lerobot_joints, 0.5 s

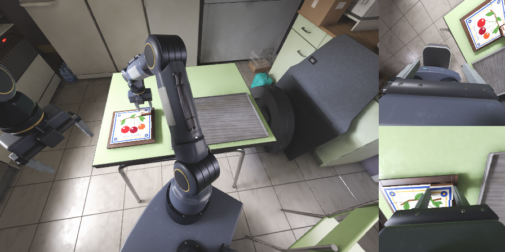R joints 21 37 -5 83 -19 53 37, 496 -424 53, 0 0 -100, -78 -63 0, 56. L joints -48 30 0 77 -13 88 51, 373 -59 318, 0 0 -100, 0 -100 0, 110. Torso joints 443. Base. Head -60 55. Camera 8 -64 686, 28 -49 -82, -87 -49 0
{"right_j1.pos": 21.1, "right_j2.pos": 36.9, "right_j3.pos": -4.6, "right_j4.pos": 82.6, "right_j5.pos": -19.2, "right_j6.pos": 53.2, "right_j7.pos": 37.0, "right_grip.pos": 51, "left_j1.pos": -48.3, "left_j2.pos": 30.0, "left_j3.pos": 0.0, "left_j4.pos": 77.3, "left_j5.pos": -13.2, "left_j6.pos": 88.0, "left_j7.pos": 50.5, "left_grip.pos": 100, "t1.pos": 443.4, "forward.pos": 0.0, "left.pos": 0.0, "turn_left.pos": 0.0, "pan.pos": -60.3, "tilt.pos": 55.4}

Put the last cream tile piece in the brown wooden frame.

{"right_j1.pos": 21.2, "right_j2.pos": 37.9, "right_j3.pos": -4.8, "right_j4.pos": 83.4, "right_j5.pos": -19.3, "right_j6.pos": 51.4, "right_j7.pos": 37.4, "right_grip.pos": 41, "left_j1.pos": -48.3, "left_j2.pos": 30.0, "left_j3.pos": 0.0, "left_j4.pos": 77.3, "left_j5.pos": -13.2, "left_j6.pos": 88.0, "left_j7.pos": 50.5, "left_grip.pos": 100, "t1.pos": 443.4, "forward.pos": 0.0, "left.pos": 0.0, "turn_left.pos": 0.0, "pan.pos": -60.3, "tilt.pos": 55.4}
